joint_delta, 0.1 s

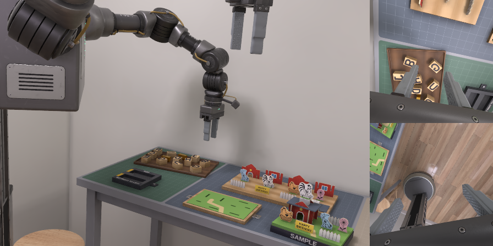R joints -31 143 53 110 -80 43 151, 449 -317 519, 0 0 -100, 0 -100 0, 110. L joints 96 35 -125 76 -60 12 92, 589 368 151, 0 0 -100, -66 -75 0, 48. Torso joints 883. Base. Camera 174 -1099 548, 20 95 -23, 98 -19 7

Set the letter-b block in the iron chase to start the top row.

R502502499497498503496500 L445511494418535506375500 T497 B500500500
